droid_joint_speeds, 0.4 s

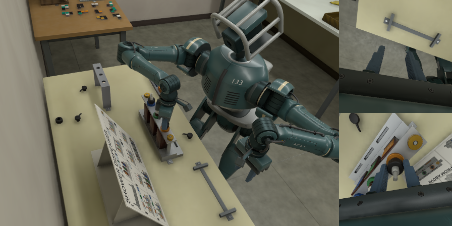R joints 100 32 -86 114 -78 95 -36, 374 -84 162, 0 0 -100, 87 49 0, 31. L joints 118 63 -96 109 109 -103 31, 400 291 231, 0 -1 -100, -30 -95 0, 44. Torso joints 293. Base. Camera 1009 407 995, -58 -43 -69, -67 74 9

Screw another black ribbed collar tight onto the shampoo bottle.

[0.14, 0.01, -0.16, 0.00, 0.08, -0.12, 2.00, 1.00, 0.00, 0.00, 0.00, 0.00, 0.00, 0.00, 0.00, 0.60, 0.000, 0.000, 0.000, 0.000]
